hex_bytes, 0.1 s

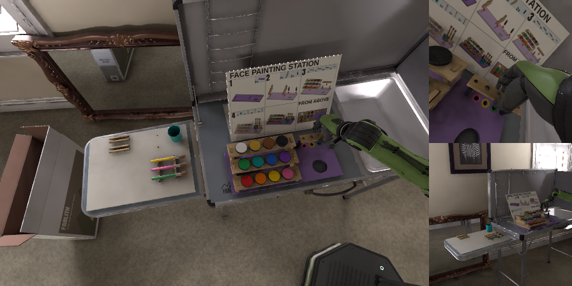R 381 803 389, 1 100 -1, -16 1 99, 23, tips 15 27 124, 24 65 125, 7 65 125, -10 44 56. Base. Camera 1691, -2 91 41, 100 2 0

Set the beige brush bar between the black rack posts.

800802818800800800E9D800800800800800800800800800800800800800800800
